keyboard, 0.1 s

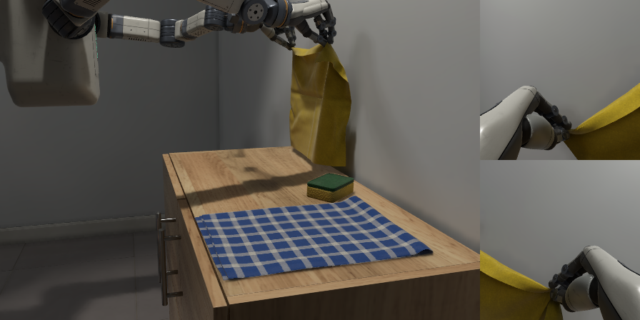R 200 -13 1056, 62 70 36, 64 -71 28, 0, tips 15 38 125, 24 49 125, 5 47 125, -11 43 56, -22 42 51. L 142 -4 1274, 69 72 12, -70 70 -15, 0, tips 13 -38 126, 24 -47 125, 6 -49 126, -10 -42 56, -22 -42 51. Camera 309, 0 25 97, 100 0 0

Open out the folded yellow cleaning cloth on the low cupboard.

-
